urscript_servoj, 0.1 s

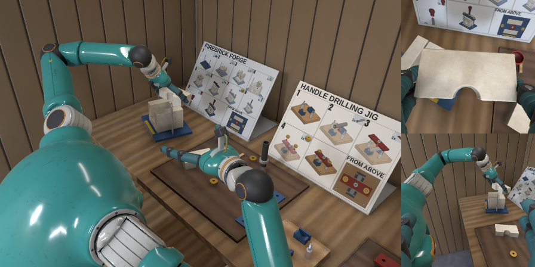R joints 54 64 20 139 128 -57 82, 301 -92 362, 1 99 -14, 100 -2 -1, 126, tips 0 -75 146, 12 74 147, -12 74 147. L joints 148 109 -108 128 -101 77 -24, 492 383 211, 54 16 -82, 30 -95 1, 108, tips 0 62 147, 12 -63 148, -12 -63 148. Torso joints 399. Base. Camera -75 -728 895, 43 70 -57, 85 -53 0
servoj([0.9410, 1.1244, 0.3433, 2.4287, 2.2405, -0.9987, 1.4287]) # right
rq_move(0) # right
set_thumb([0.000, -0.075, 0.146]) # right
set_index([0.012, 0.074, 0.147]) # right
set_middle([-0.012, 0.074, 0.147]) # right
servoj([2.5843, 1.9075, -1.8917, 2.2309, -1.7591, 1.3358, -0.4151]) # left
rq_move(37) # left
set_thumb([0.000, 0.062, 0.147]) # left
set_index([0.012, -0.063, 0.148]) # left
set_middle([-0.012, -0.063, 0.148]) # left
set_torso([0.399])
set_base([0.000, 0.000, 0.0000])

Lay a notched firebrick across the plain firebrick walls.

servoj([0.9375, 1.1222, 0.3426, 2.4279, 2.2398, -1.0002, 1.4257]) # right
servoj([2.5566, 2.0990, -1.8635, 2.1733, -1.6932, 1.2752, -0.8010]) # left
rq_move(67) # left
set_thumb([0.000, 0.029, 0.147]) # left
set_index([0.012, -0.036, 0.150]) # left
set_middle([-0.012, -0.037, 0.150]) # left
